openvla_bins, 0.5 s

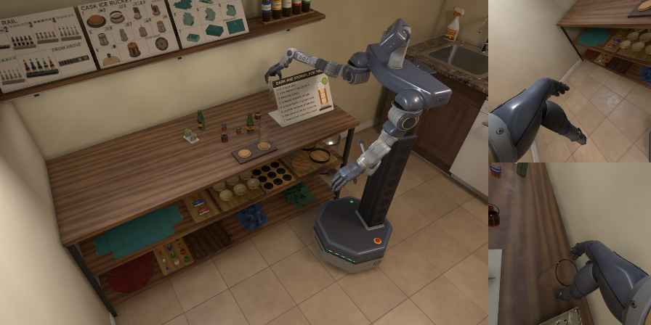R 208 -568 2380, 3 74 67, -98 -10 15, 76, tips 15 1 125, 24 92 126, 7 92 126, -10 40 66, -21 39 59. L 460 98 1569, 2 72 70, 98 -16 14, 96, tips 15 12 123, 21 -106 124, 4 -106 125, -13 -107 122, -28 -104 102. Base. Camera 1328, -3 -74 -67

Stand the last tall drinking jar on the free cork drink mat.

128 138 137 128 128 128 202 128 128 128 128 128 128 128 128 128 128 128 128 128 128 128 128 128 128 128 128 128 255 128 128 128 128 128 128 128 128 128 128 128 128 128 128 128 128 128 128
